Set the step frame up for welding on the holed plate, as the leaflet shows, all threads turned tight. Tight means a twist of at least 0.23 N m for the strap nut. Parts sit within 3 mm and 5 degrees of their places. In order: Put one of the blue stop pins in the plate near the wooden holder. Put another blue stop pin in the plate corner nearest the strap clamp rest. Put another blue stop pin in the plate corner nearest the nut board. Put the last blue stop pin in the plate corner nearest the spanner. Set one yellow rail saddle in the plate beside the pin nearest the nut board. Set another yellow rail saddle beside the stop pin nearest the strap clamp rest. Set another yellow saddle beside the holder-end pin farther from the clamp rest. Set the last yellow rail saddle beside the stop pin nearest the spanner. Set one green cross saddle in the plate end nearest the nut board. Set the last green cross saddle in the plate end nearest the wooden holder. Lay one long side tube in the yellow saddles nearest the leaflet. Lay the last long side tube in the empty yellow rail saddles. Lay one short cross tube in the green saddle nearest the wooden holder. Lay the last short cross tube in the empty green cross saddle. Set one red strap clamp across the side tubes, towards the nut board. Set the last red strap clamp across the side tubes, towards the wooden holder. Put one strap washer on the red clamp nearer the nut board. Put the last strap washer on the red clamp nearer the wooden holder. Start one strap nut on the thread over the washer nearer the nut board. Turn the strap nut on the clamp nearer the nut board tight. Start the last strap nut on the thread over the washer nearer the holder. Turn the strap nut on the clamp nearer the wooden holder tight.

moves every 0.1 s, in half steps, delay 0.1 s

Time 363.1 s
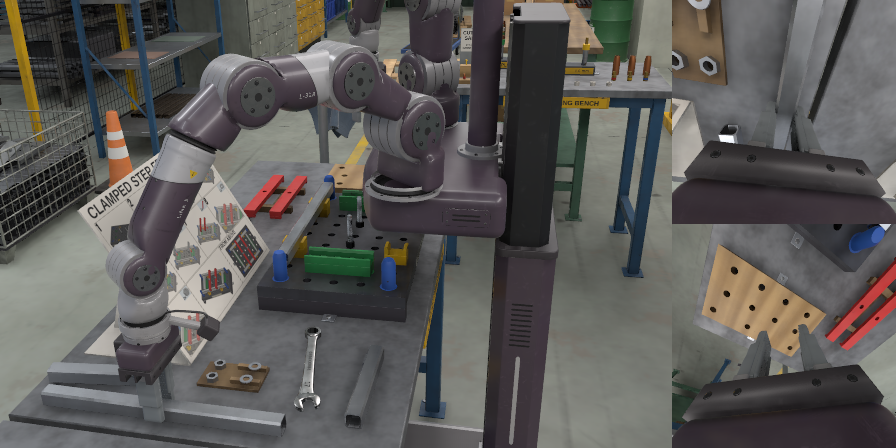C524 R516621672500600500413500451040e536508636 L431665455500600500477500403025e468555482

L502456501
L504438501
L503424500
L502426501
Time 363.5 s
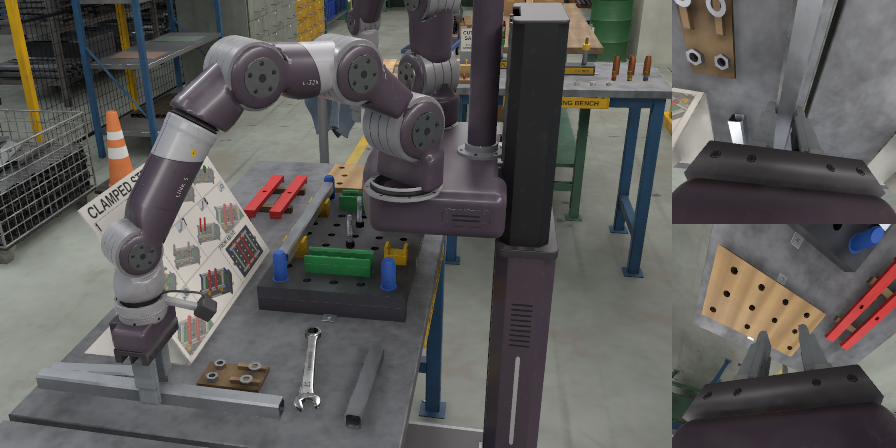C524 R516621672500600500413500451040e536508636 L431657454500600500477499403024e470549483

L500436500
L502452501
L500466500
L502480501
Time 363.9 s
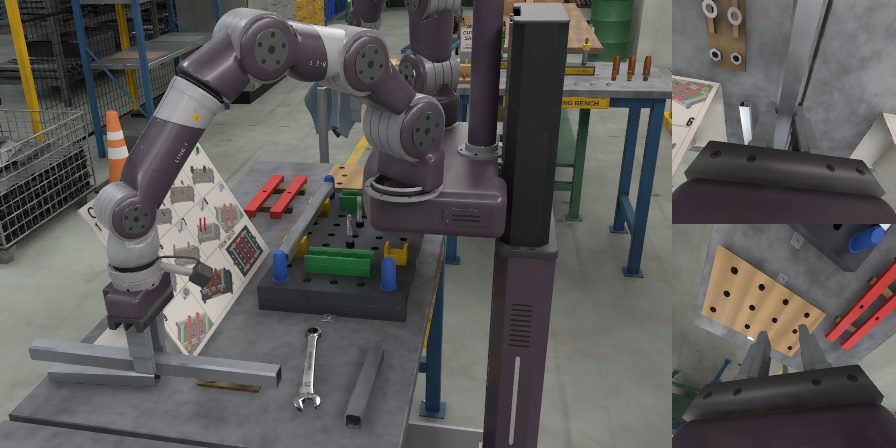C524 R516621672500600500413500451040e536508636 L431643454500600500477500403024e473541485

hold
hold
hold
L503484502
L508472503
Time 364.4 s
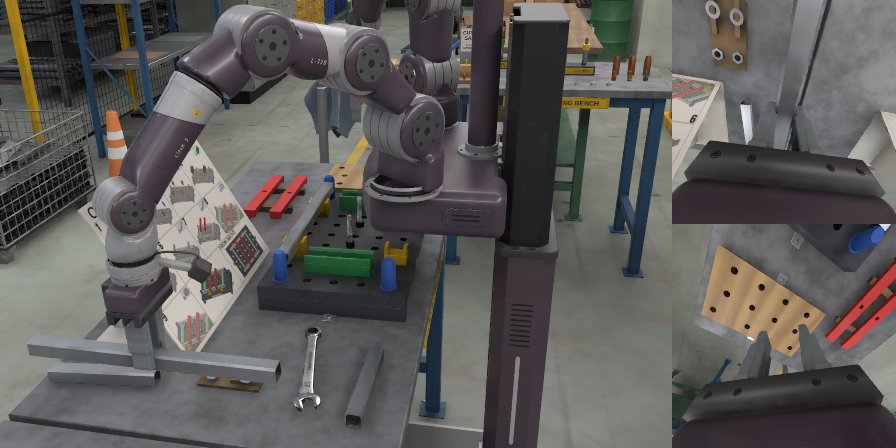C524 R516621672500600500413500451040e536508636 L431642454500600500477500403024e473540486

L525460506500498500500
L547454510500496500500
L576460514501492498500
L600470517501490498500
